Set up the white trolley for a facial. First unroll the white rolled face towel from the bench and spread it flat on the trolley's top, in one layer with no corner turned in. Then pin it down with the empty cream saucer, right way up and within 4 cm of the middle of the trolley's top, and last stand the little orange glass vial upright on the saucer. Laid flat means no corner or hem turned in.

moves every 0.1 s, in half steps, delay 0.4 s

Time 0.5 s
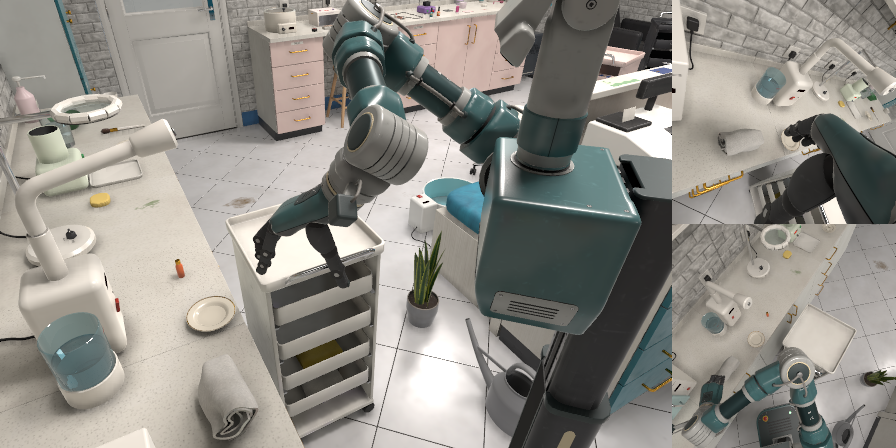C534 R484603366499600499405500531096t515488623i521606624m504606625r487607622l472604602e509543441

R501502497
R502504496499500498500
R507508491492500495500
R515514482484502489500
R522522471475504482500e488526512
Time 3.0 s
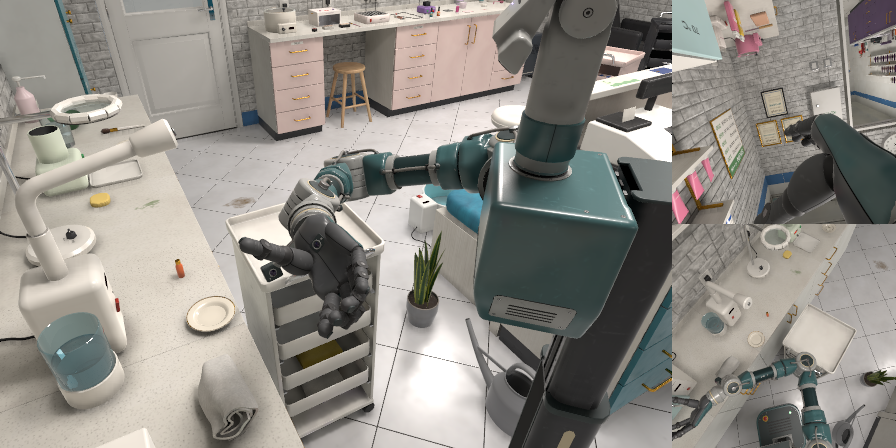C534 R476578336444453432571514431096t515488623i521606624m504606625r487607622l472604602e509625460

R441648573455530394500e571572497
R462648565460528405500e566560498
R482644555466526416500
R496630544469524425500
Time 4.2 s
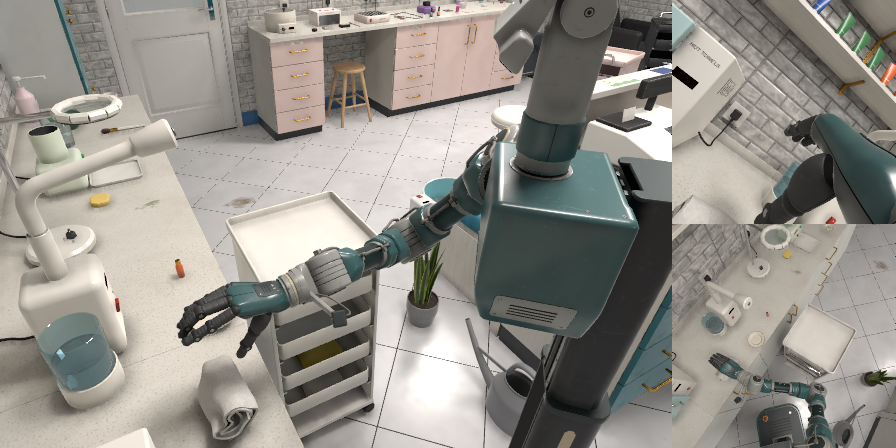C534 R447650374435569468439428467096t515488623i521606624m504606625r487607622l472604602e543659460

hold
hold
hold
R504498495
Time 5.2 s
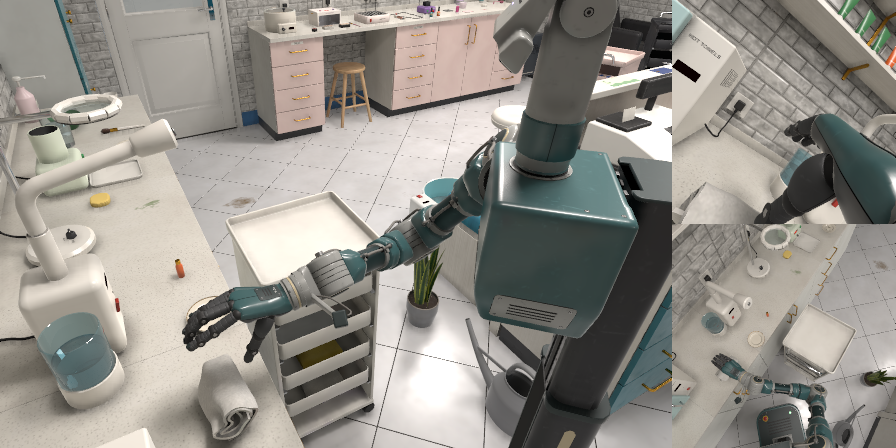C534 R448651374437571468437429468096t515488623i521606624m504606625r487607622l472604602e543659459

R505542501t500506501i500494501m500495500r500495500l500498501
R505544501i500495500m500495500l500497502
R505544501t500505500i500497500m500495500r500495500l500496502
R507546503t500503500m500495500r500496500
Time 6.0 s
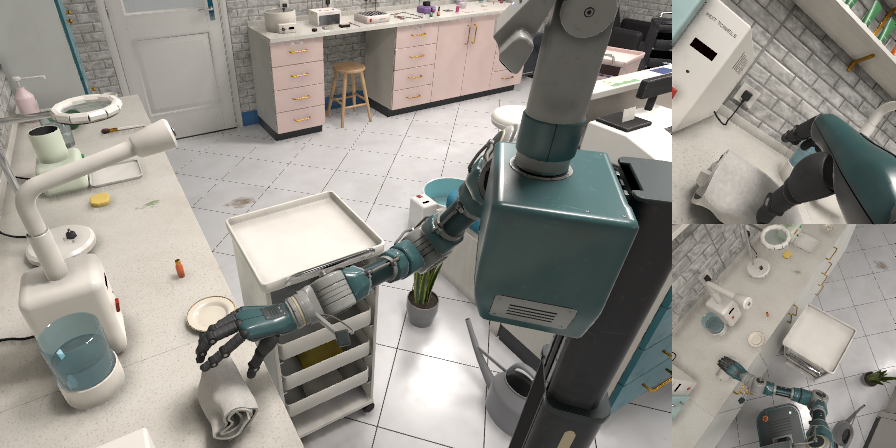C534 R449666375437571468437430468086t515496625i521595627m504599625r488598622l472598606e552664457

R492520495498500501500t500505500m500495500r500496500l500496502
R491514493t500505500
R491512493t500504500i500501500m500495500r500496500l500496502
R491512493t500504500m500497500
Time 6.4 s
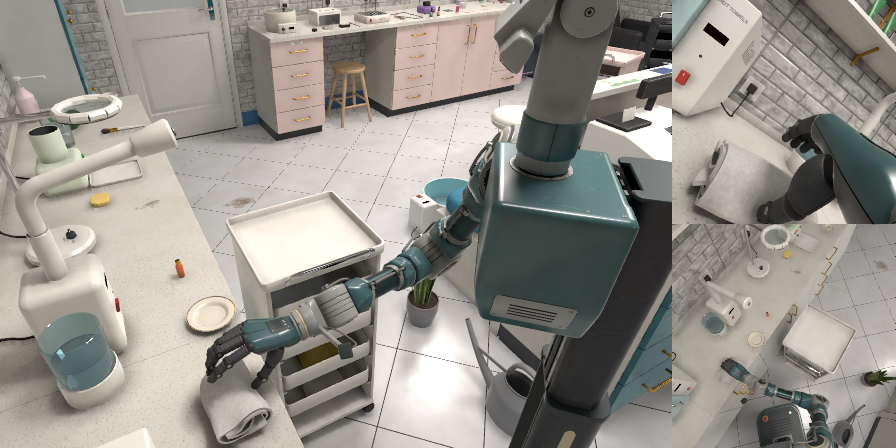C534 R450675376437571468437430468084t515498624i521602625m504593625r488593622l472595606e556667455

R490512492i500499500m500499500r500501500l500501500
R495512496t500507500i500495501m500498500r500501500l501501500
R501508497t500502500i500495500m500495500r500495500l501495500
R504508500t500503500i500492500r500495500l500495501
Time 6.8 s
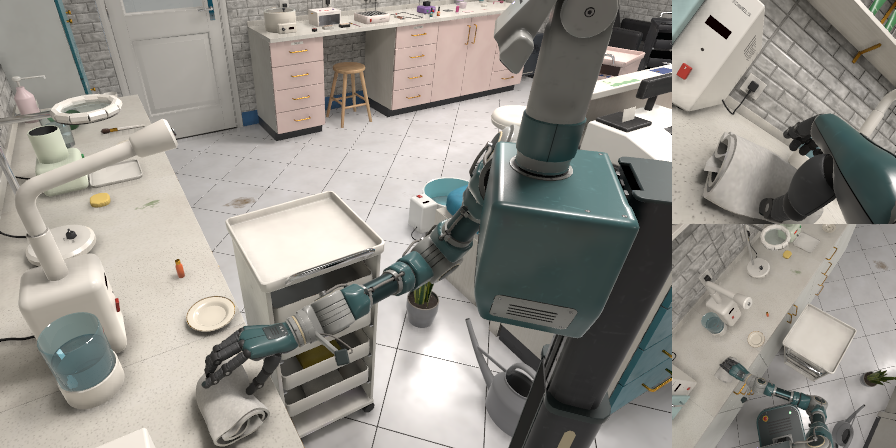C534 R448677375437571468437429468076t515504625i521603625m504588625r488589622l472591609e556668453

R504506500t500503500i500490500m500495500r500495500l500494500
R504506500t500503500i500489500m500495500r500495500l500495500
R504506500t500503500i500489500m500495500r500495500
R504506500t500502500i500490500m500495500r500495500l500495500
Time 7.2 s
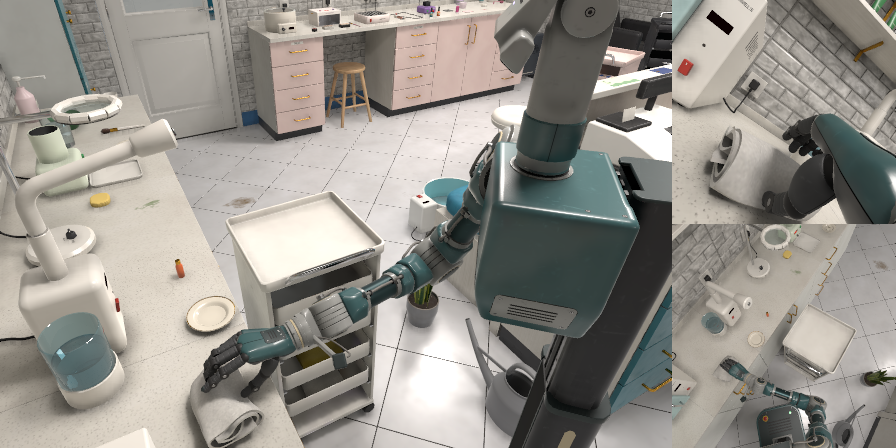C534 R448679375437571468437429468065t515511624i521598626m504585625r488587622l473588609e556668452

R505506501t500503500i500489500m500495500r500495500l500495500
R504506500t500502500i500496500m500495500r500495500l500495500
R504506500t499502500i500495500m500495500r500495500l500495500
R504506500t499502500i500494500m500496500r500495500l500496500
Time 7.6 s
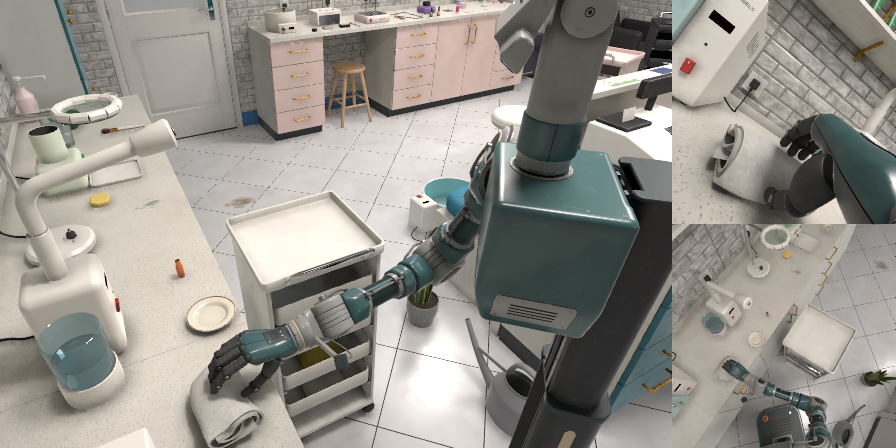C534 R449680375437571468437429468049t515517624i521583626m504578625r488580622l473581609e557668452

R504506500t500502501m500495500r500495500l500495500
R504506500t500502501i500494500m500496500r500495500
R504506500t500502501i500495500
Rt500502499i500496499r500493500l500494500
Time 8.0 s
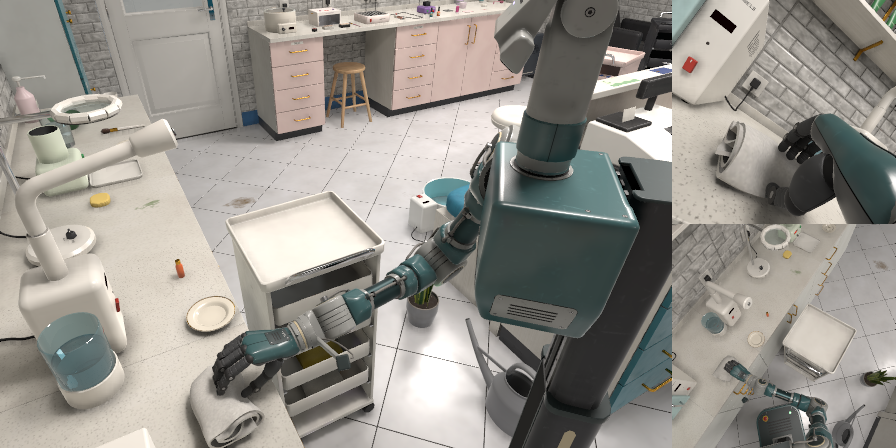C534 R450681375437571468437429468039t515521624i521577626m504573625r488575622l473575609e558668452

Rt500507498i500493498m500497499r500493500l500493500
Rt500510497i500492498m500495499r500493500
R502500496t500509498i500493499l500497500
R503498498
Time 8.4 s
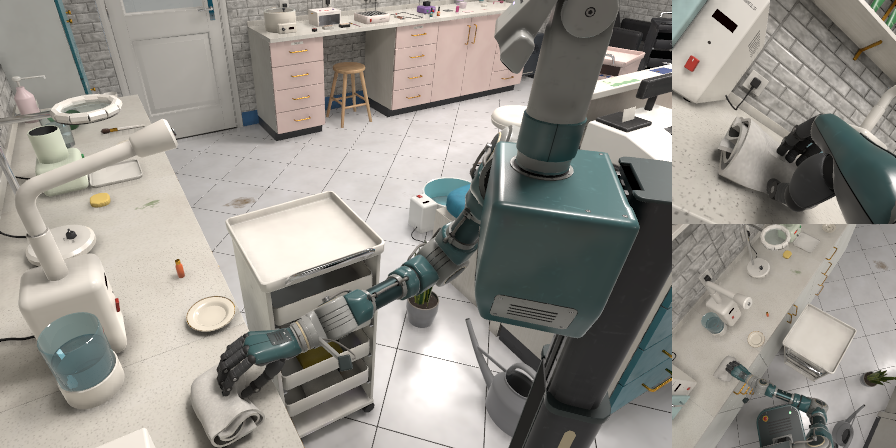C534 R450681376437571468437429468029t516526625i521570626m504569625r488570622l473571609e559669452

Rt500505499i500496499l500499500
Rt500505499i500495499m500498500r500498500l500498500
hold
R501498497r500498500l500498500
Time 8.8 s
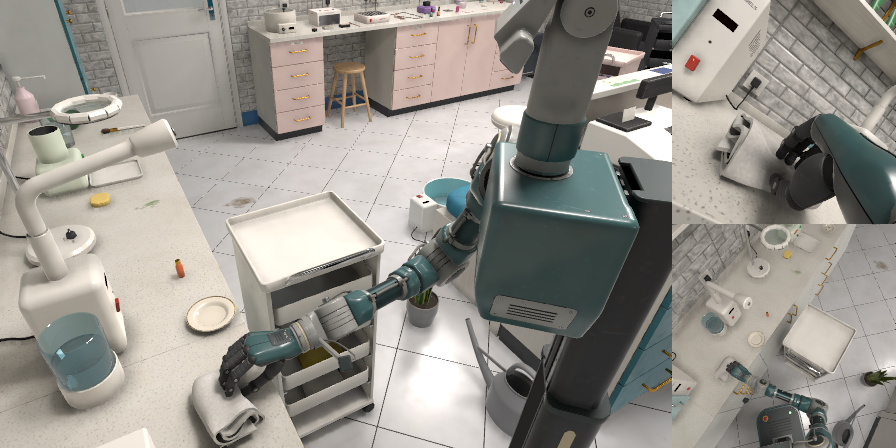C534 R451682376437571468437429468017t516533622i521565625m504565625r488563622l472564609e560669452

Rt500505499i500495499m500498499r500497499l500498500
R502498499m500498499
R502498499i500495499
R502496499t500505499m500498500r500498500l500499500
R501494497i500495499
Rt500506499m500498500
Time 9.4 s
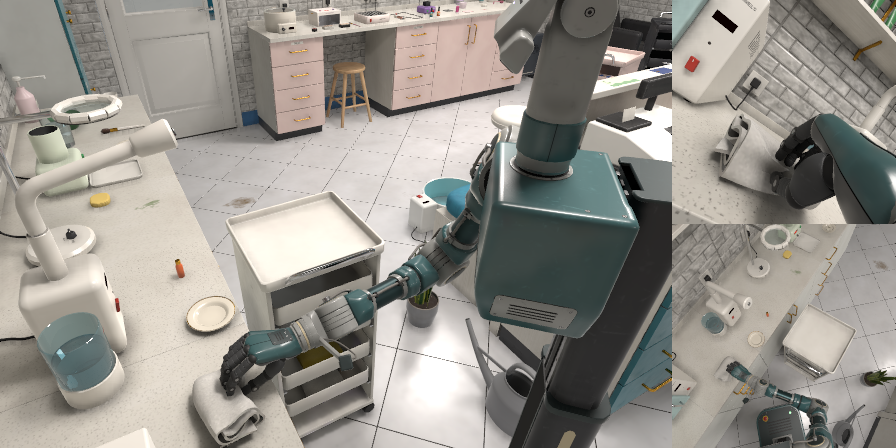C534 R451681376437571468437429468014t516534623i521563625m504563624r488561622l472561609e560669452

Ri500495499r500498500l500499500
Ri500494499m500498500
Rt500507498m500498500r500498500l500498500
R503496498m500497500r500498500
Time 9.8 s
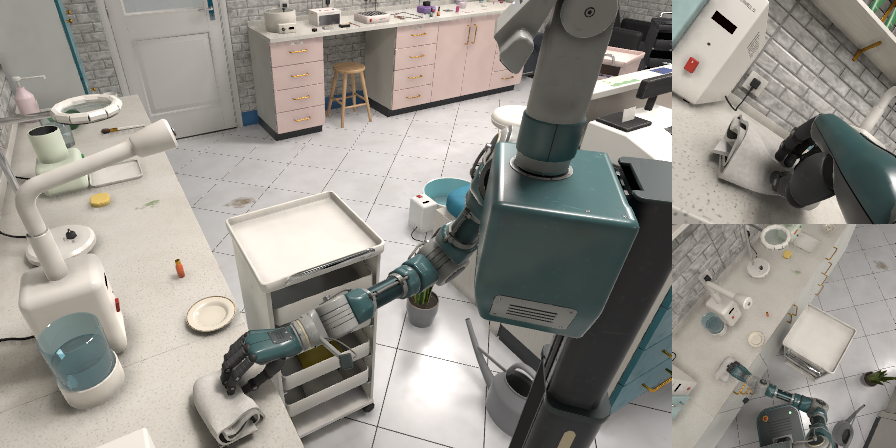C534 R451680376437571468437429468012t516534623i521562625m504562624r488559622l472560609e559669452

R507478500i500494498r500497499l500498500e493492516
R513460502t500508498e489486528
R517444506i499494498m500498499
R523442507502500499500
R537450515502500496500i499494499m500497499l500499500
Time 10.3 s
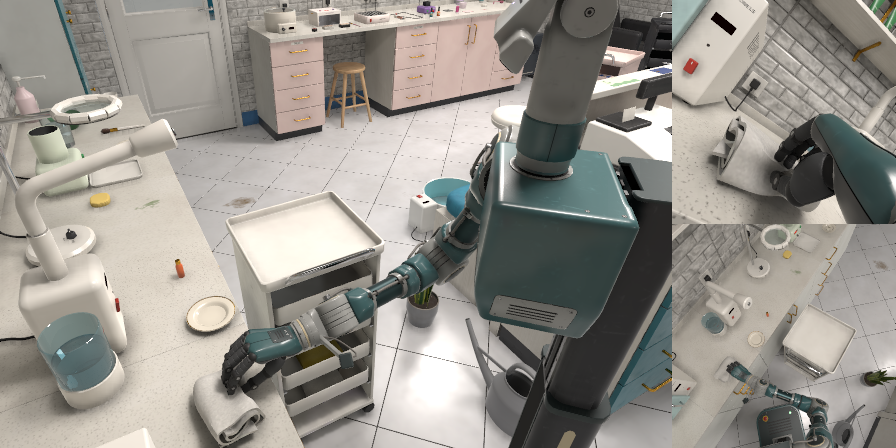C534 R451679376437571468437429468010t516535623i521561625m504560625r488557622l472558609e559668454

R553464522503500493500r500499500
R566480528505500492500
R572492531505500492500t501509497i500493498m500497499r500498500l500499500
R573500533504500491500
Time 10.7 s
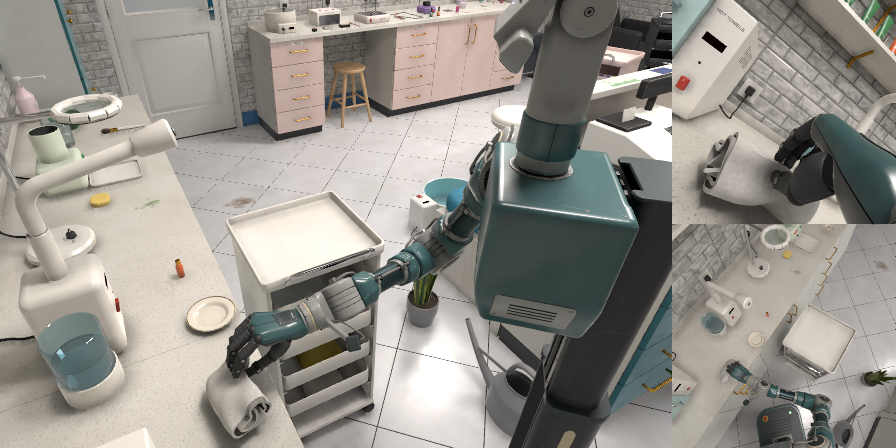C534 R456668379438571469436430468009t516536623i521560625m504559625r488556621l472557609e558665461

R570502531504500491500
R558502526505498492500m500497499
R544500518504498495500
R524500509
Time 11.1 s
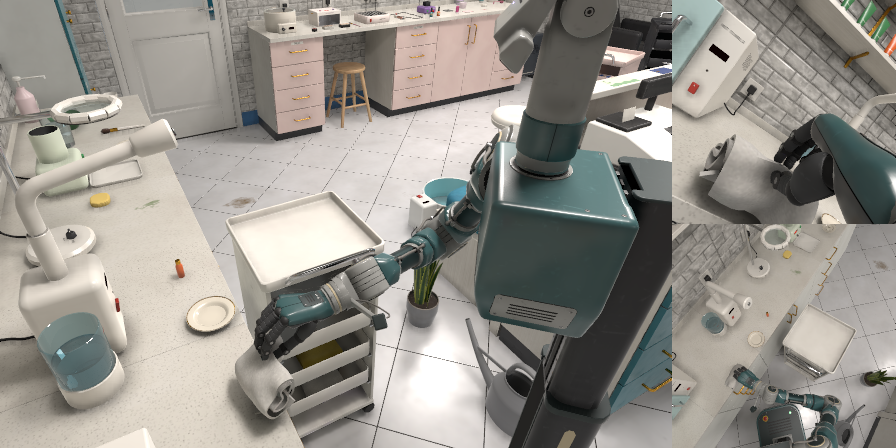C534 R470666386442576471432435467008t516535623i521559625m504558625r487554621l472556609e567661470

hold
hold
hold
hold
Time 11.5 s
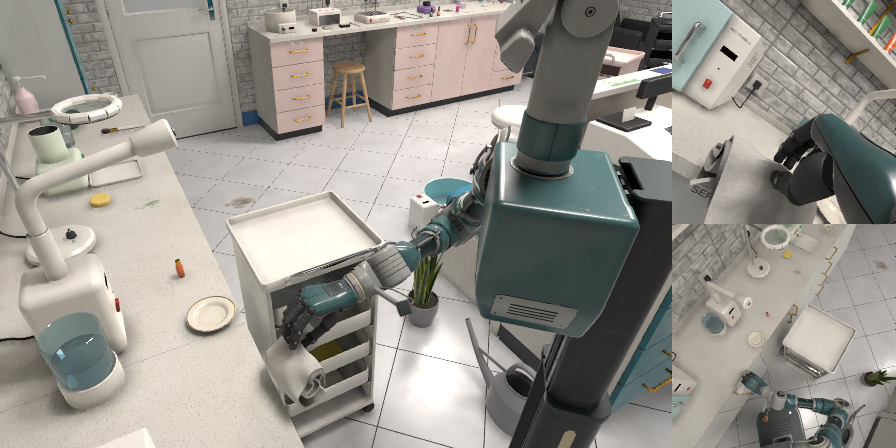C534 R479666390445578472430438465008t516535624i521559625m504558625r487554621l472556609e574658476

hold
hold
hold
hold
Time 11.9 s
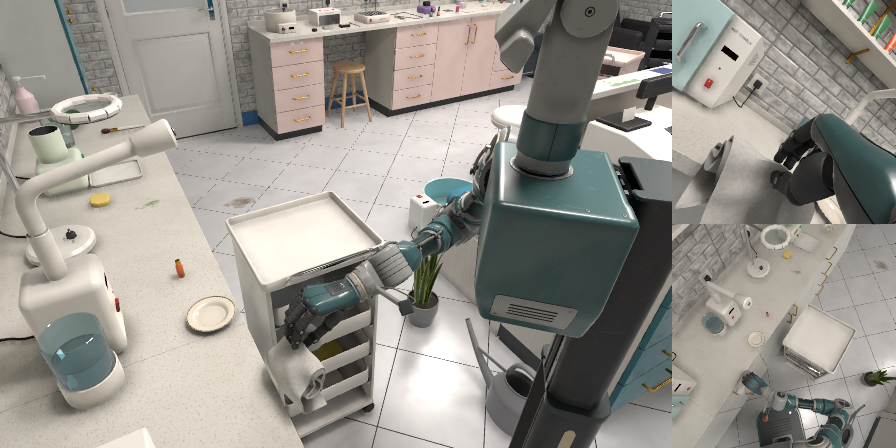C534 R479666390445578472430438465008t516535624i521559625m504558625r487554621l472556609e574658476

hold
hold
hold
hold
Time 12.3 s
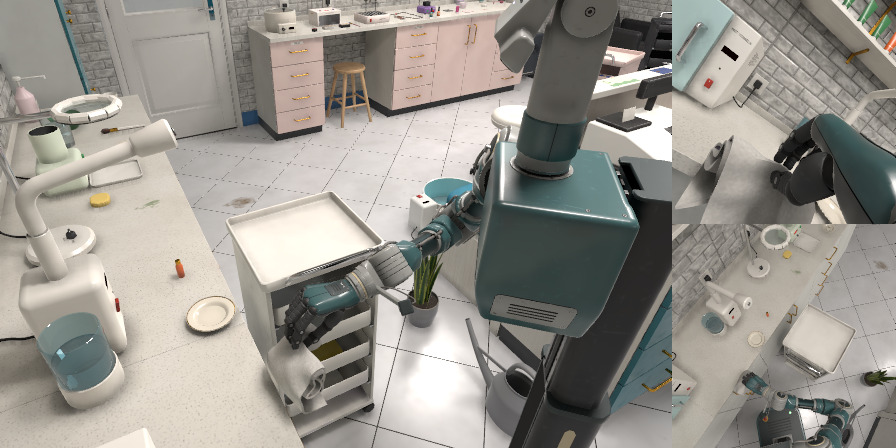C534 R479666390445578472430438465008t516535624i521559625m504558625r487554621l472556609e574658476

hold
hold
hold
hold
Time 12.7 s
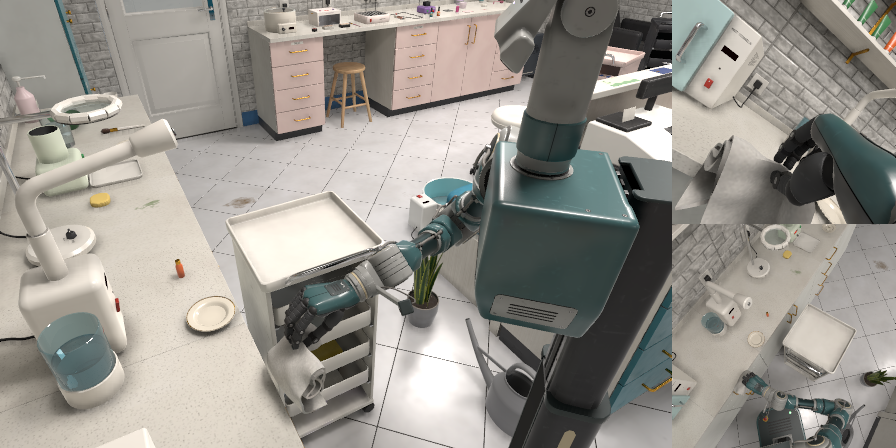C534 R479666390445578472430438465008t516535624i521559625m504558625r487554621l472556609e574658476

hold
R485512495499500503500
R468524493497502507500
R457534491495502508500
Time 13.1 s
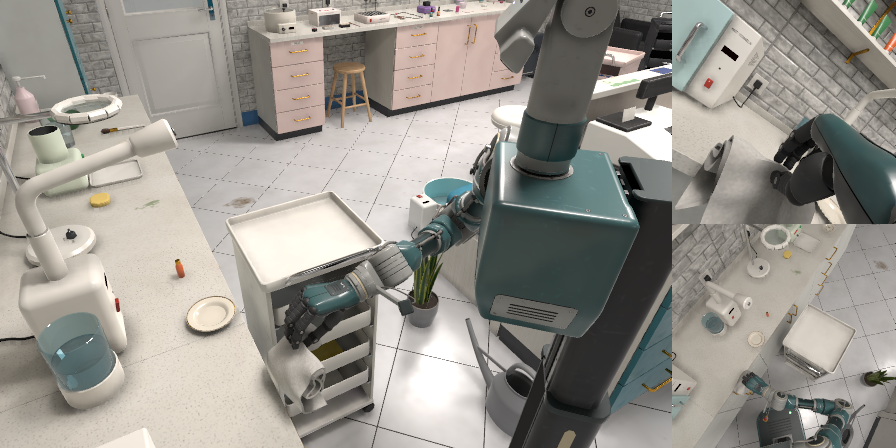C534 R479666390445578472430438465008t516535624i521559625m504558625r487554621l472556609e574658476

R453534488495500508500
R451534485496500509500
R449532481496500509500
R452528478497500507500r500499500
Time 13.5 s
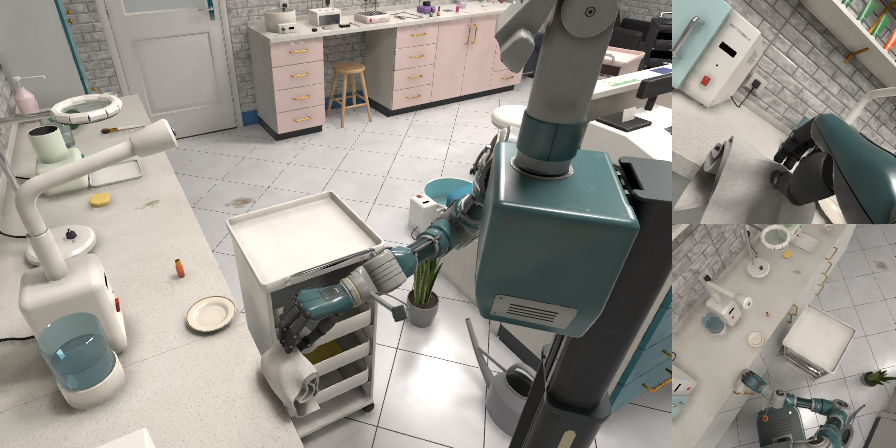C534 R474670389442576471432435466008t516535623i521559625m504558625r487554621l472556609e574661472

R451524476497500507500
R447518473
R446514472e453508468
R446510472e448502471
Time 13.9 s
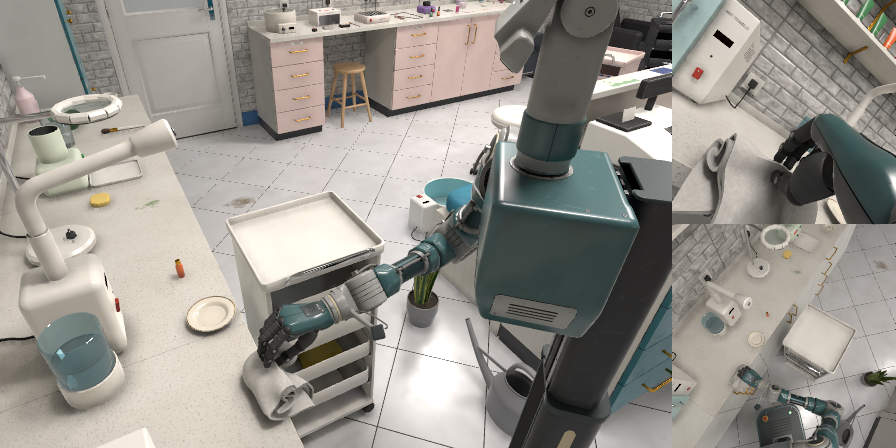C534 R463677386438572469436431468008t516536623i521559625m504558625r487554621l472556609e570665464

R446508472e452502470
R454504474e458500472
R464502479t500508498e466500478
R480500486t500505499i500496499m500499500r500502500l500502500e480498486
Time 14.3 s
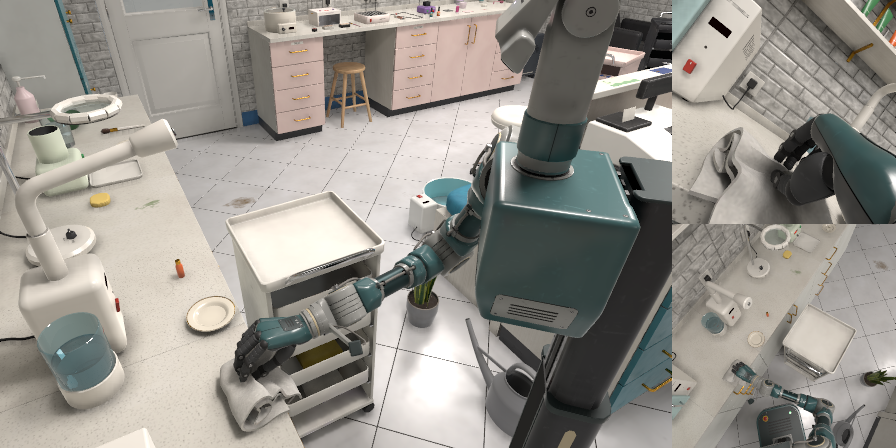C534 R452680381437571468437429468007t516536623i521559625m504558625r487554622l472556609e561667457

R490498492t499499500i500500499m500502500r500506500l500506500e490498494
Rt499492501i500506500m500507500r500511500l500510500e495498499
R497496495t499495501i500502500m500503500r500507500l500507500
R497496495t499489501i500507500m500508500r500509500l500509500
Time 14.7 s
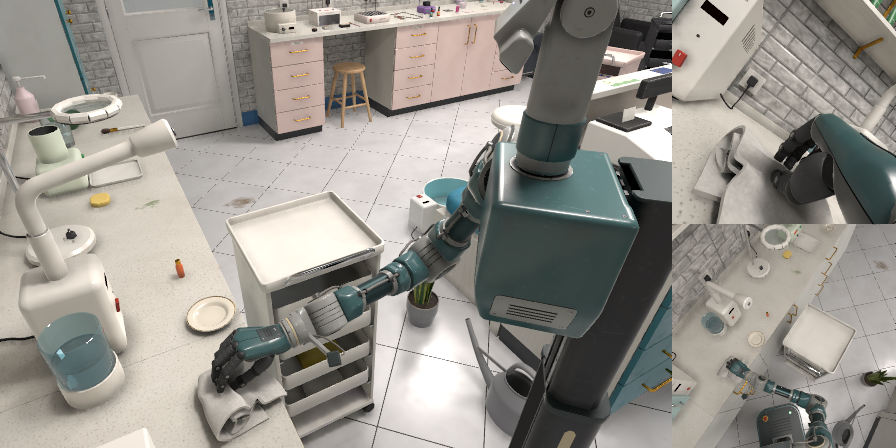C534 R445680377437571468437429468007t516537623i521559626m504558625r487554622l472556609e554667453

R497496495t499492501i500502500m500503500r500503500l501503500
R498496497t500487501i500507500m500507500r500507500l501508500
R498496497t500492501i500501500m500501500r500502500l500502500
R502490499t500487500i500506500m500506500r500506500l500507500
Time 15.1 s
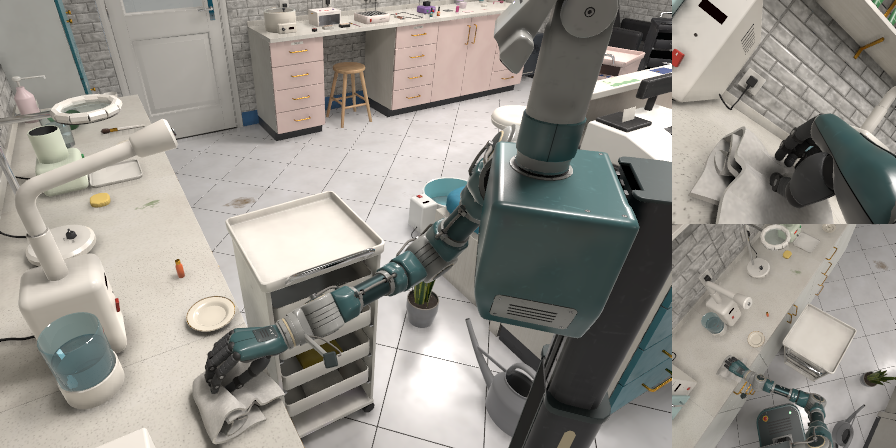C534 R444679376437571468437429468017t515531624i521564626m504564625r487564622l472566609e552666453

R504484500t500492500i500502500m500501500r500502500l500502500
R507478500t500488500i500506500m500506500r500506500l500506500
R507478500t500492500i500503500m500502500r500503500l500502500
R507478500t500491499i500505500m500506500r500505500l500505500
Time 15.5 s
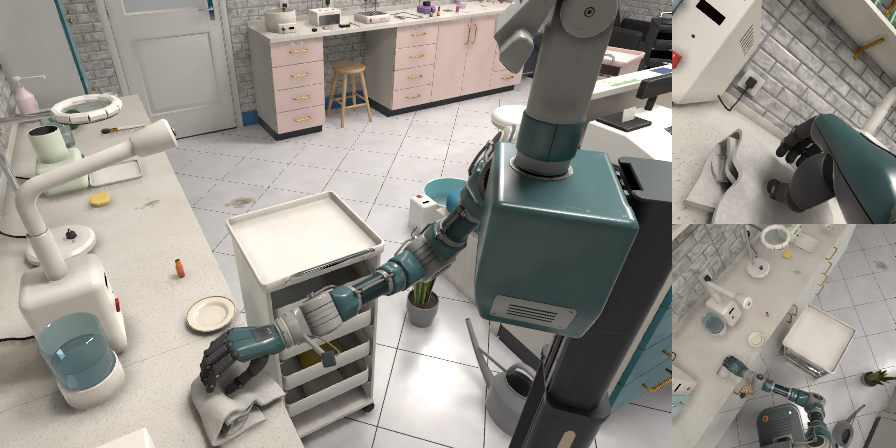C534 R443678376437571468437429468029t515524624i521568626m504569625r487569622l472571609e552666453

R510478501t500498500
R524478509t500502500i500504500m500505500r500504500l500505500
R541478518t500502501i500505500m500504500r500505500l500505500
R550478521
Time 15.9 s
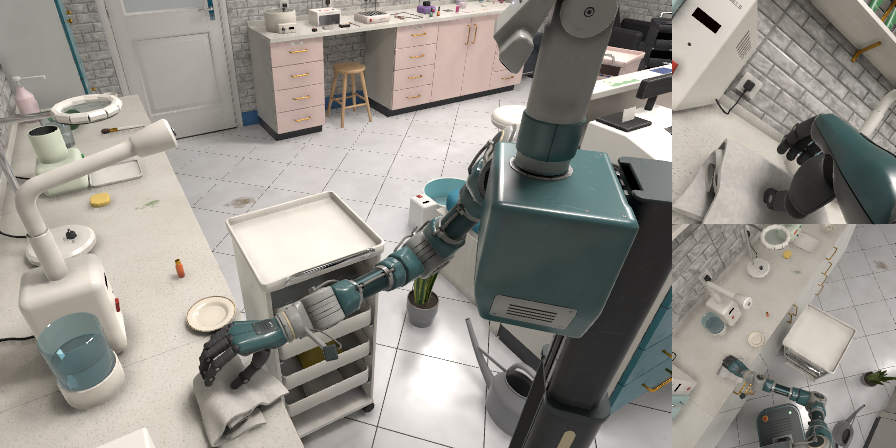C534 R444674377437571468437429468047t515512624i521574626m504574625r487575622l472576609e551665455

R550480521
R548494522t500501500
R548510522
R547516521e551498523
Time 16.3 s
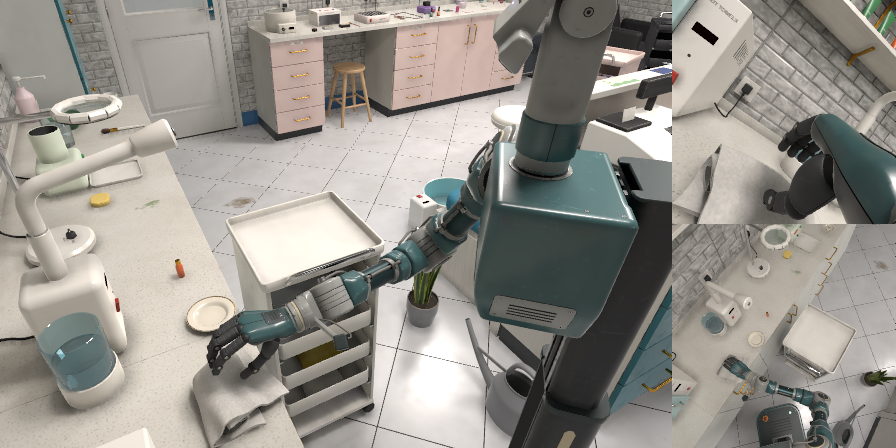C534 R450670379437571468437429468051t515513624i521579626m504579625r487579622l472582609e554664459

R547516521e552498520
R547516521e553496519
R545516520
R529510510
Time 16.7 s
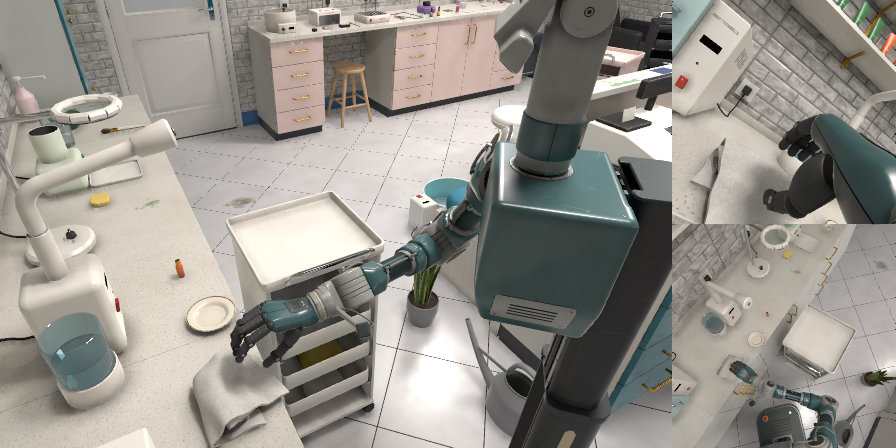C534 R461670385437571468437429468052t515513625i521580626m504580625r487581622l472583609e565664465

hold
hold
hold
hold
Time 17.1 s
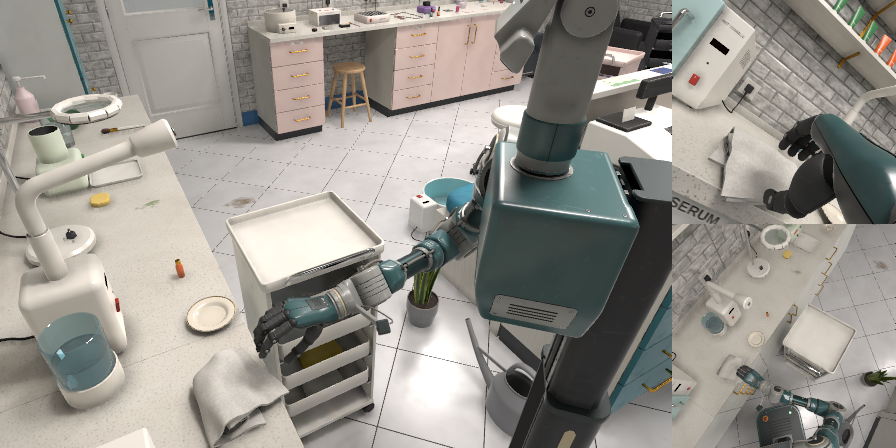C534 R469673389437571468437429468052t515513625i521580626m504580625r487581622l472583609e573663468

hold
R491512501t500499500m500501500
R480524502i500501500m500502500r500501500l500501500
R473532502
R473532502t500498500i500502500m500502500r500502500l500502500
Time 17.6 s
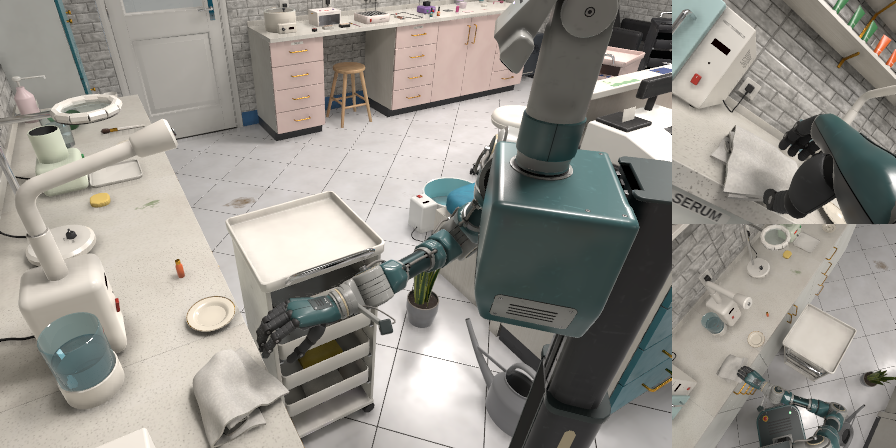C534 R469673389437571468437429468052t515513625i521580626m504580625r487581622l472583609e575663468

R475532501
R476530503
R478532502
R482532501
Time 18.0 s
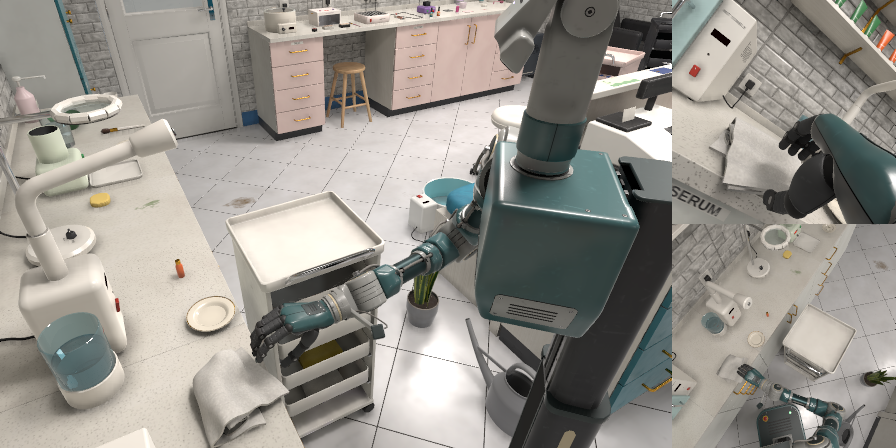C534 R465678390437571468437429468054t515513625i521581626m504582625r487582622l472584609e574664467

R491532501
R497528499
R499528498
R501526497t500502500i500498500m500497500r500498500l500498500
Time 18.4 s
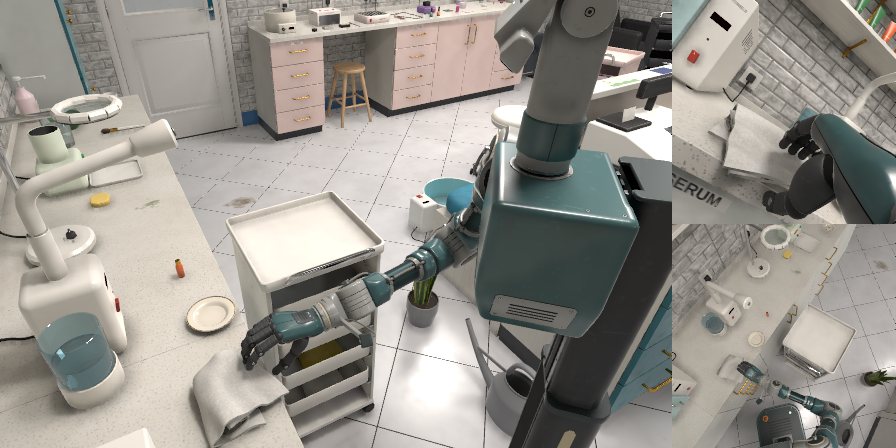C534 R460685391437571468437429468056t515511625i521582626m504583625r487583622l472585609e571666463

R502514499t500504500m500499500r500494500l500494500
R504502500t500502500m500498500r500498500l500499500
R505498501500502500500i500499500m500499500r500495500l500496500
R507496500t500505500i500496500m500497500l500497500
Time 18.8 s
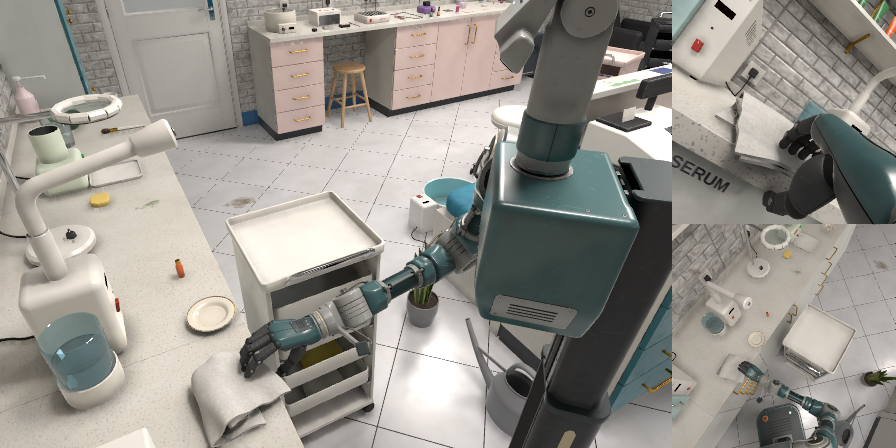C534 R459691391437571468437429468056t515511625i521582626m504583625r487583622l472585609e572667461

R507496500t500504500i500495500m500495500r500496500
R506494499t500504500i500495500m500495500r500495500l500496500
R504494500t500504500i500495500m500495500l500496500
R504496500t500504500i500494500m500494500r500494500l500496500
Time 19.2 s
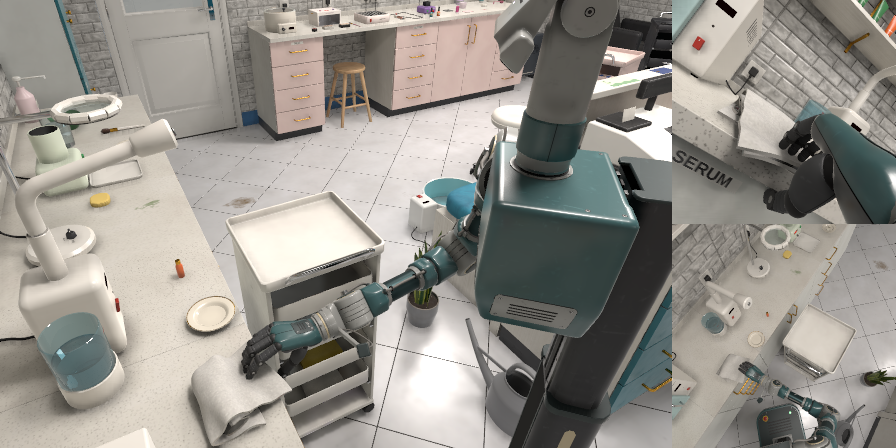C534 R460691391437571468437429469052t515514625i521581626m504581626r487578622l472580610e574668459

R505496501t500505500i500494500m500494500l500496500
R507496500t500505500i500494500m500494500r500494500l500496500
R507496500t500505500i500493500m500494500l500496500
R504496500t500502499i500497499m500498499r500495499l500495500
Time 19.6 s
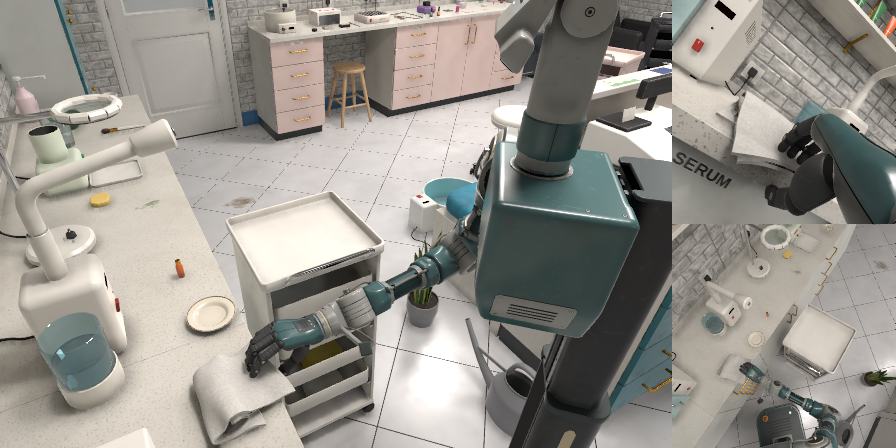C534 R461690392437571468437429469040t515520625i521575626m504575626r487573622l472575609e575668460

R504496500t500507499i500495499m500497499r500495499l500494500
R504496500t500504500i500494500m500494500r500495500
R507494500i500495500m500495500l501496500
Rt500503500i500495500m500495500r500495500l501495500
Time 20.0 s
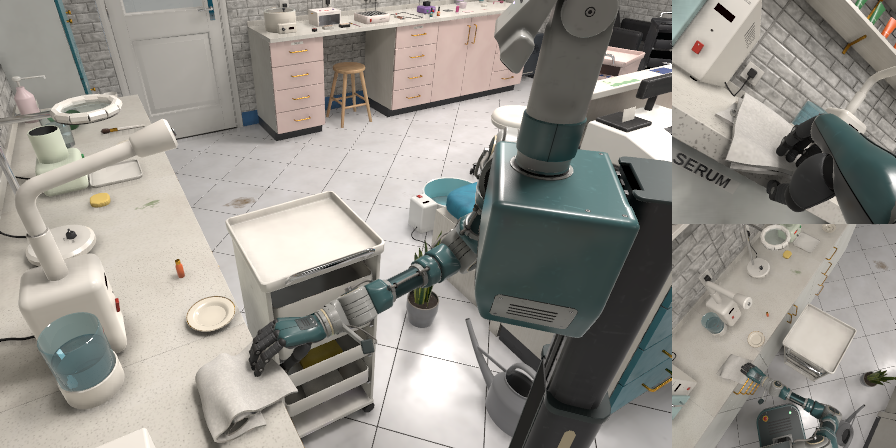C534 R462689392437571468437429469029t515525625i521569626m504570626r487568622l472570610e575667461

R506496499t500504500i500494500m500494500
R506496499t500504500i500494500r500494500l500495500
R507494500t500504500i500493500m500494500
Rt500504500i500492499m500494499r500494500l500495500
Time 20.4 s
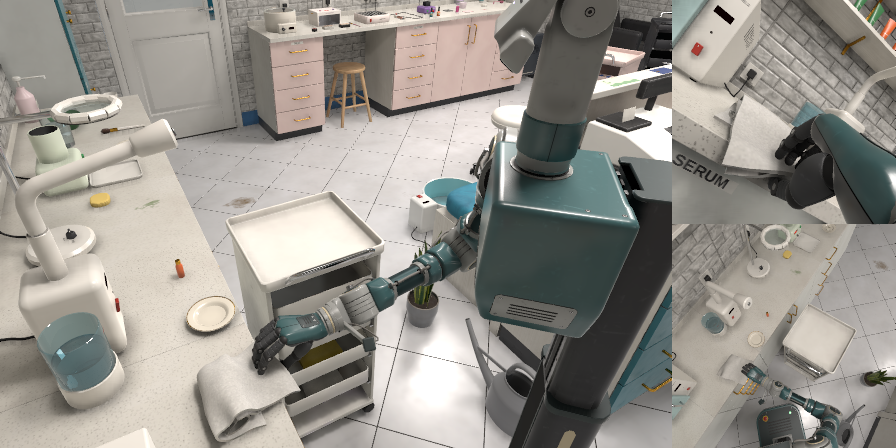C534 R463688393437571468437429469021t515529624i521565626m504565626r487563622l472565610e576667462

R503494501t500505500i500492499m500494499r500493499l500494500
R502494499t500506500i499491499m500494500r500494499l500494500
R502492499t500507500i499491499m500494500r501494500l500494500
R502492496t500503499i499494498m500494499r501495500l500494500
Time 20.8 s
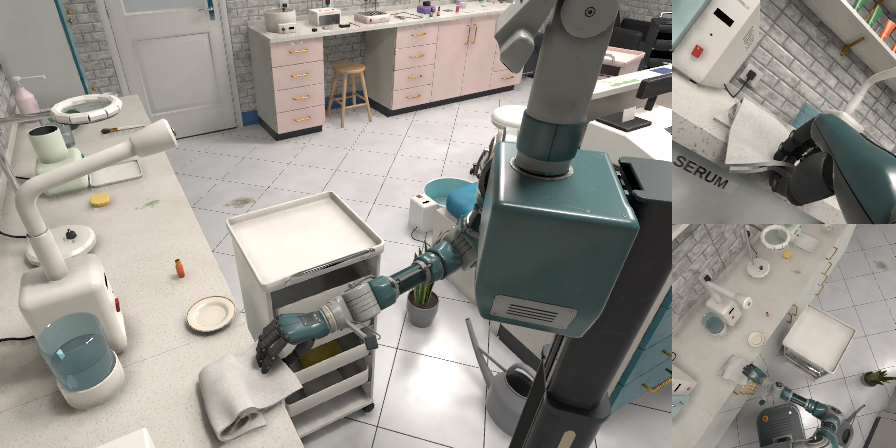C534 R464687393437571468437429469011t515533625i522559626m504559626r487557622l472559610e577666463

R501494497i500496498m501492499r501495500
R501496497m501492499
R501496497t501513498i500492498m501498499
R501494497t501519496i499491497m500498498
